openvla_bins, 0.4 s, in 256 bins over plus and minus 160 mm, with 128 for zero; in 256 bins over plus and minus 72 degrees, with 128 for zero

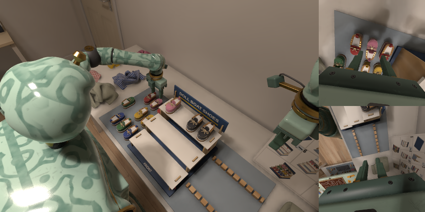R 297 87 430, 2 65 76, 75 -51 41, 23. L -13 -70 966, 2 65 76, 69 54 -48, 51. Base. Camera 799, -2 -65 -76

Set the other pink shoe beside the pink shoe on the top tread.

128 128 128 128 128 128 54 128 141 144 128 128 128 118 128 128 128
